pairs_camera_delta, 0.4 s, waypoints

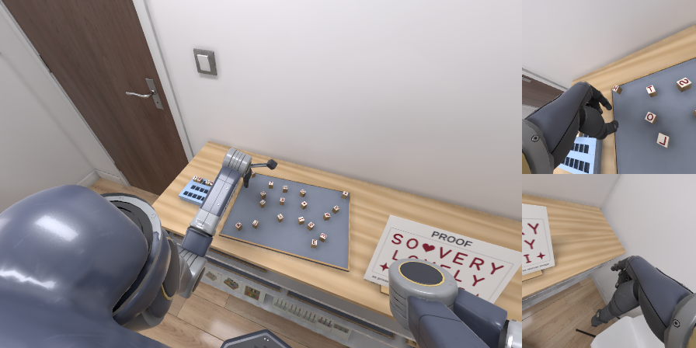R 537 346 284, 0 68 73, 98 -14 13, 72, tips 15 -12 123, 15 106 124, 6 44 75, -10 40 66, -22 39 60. L -56 26 827, 0 68 73, 4 73 -68, 13, tips 15 -27 124, 15 -67 125, 6 -44 74, -10 -40 66, -22 -40 59. Base. Head 32 47. Camera 700, 0 -68 -73

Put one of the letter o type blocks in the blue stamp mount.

R: position x=+0 y=+0 z=+0 grip=-1 thumb thumb_x=+0 thumb_y=+0 thumb_z=+0 index index_x=+0 index_y=+0 index_z=+0 middle middle_x=+0 middle_y=+0 middle_z=+0 ring ring_x=+0 ring_y=+0 ring_z=+0 little little_x=+0 little_y=+1 little_z=+1 | L: position x=+164 y=+14 z=-7 rotation rx=+0.2 ry=-19.0 rz=-20.2 index index_x=+0 index_y=+0 index_z=+0 middle middle_x=+0 middle_y=+0 middle_z=+0 ring ring_x=+0 ring_y=+0 ring_z=+0 little little_x=+1 little_y=+0 little_z=+0 | base forward=+0 left=+0 turn_left=+0.0
